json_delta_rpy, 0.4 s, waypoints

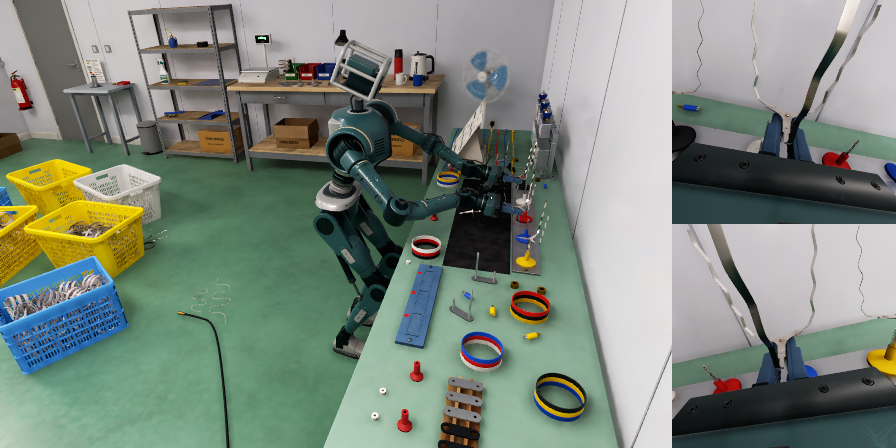R 685 -156 118, 99 -1 -14, -1 -100 -1, 10. L 683 141 119, 99 -1 -15, -1 -100 1, 10. Base. Camera 579 -1750 887, -32 82 -47, 94 34 -6

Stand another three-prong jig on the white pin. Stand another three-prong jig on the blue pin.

{"right": {"position": {"x": 26.8, "y": -11.2, "z": 21.7}, "grip": 0.00}, "left": {"position": {"x": 27.9, "y": 18.9, "z": 19.7}, "rotation": {"roll": -0.5, "pitch": 0.2, "yaw": 0.9}, "grip": 0.00}, "base": {"forward": -0.1, "left": 0.0, "turn_left": 0.0}}
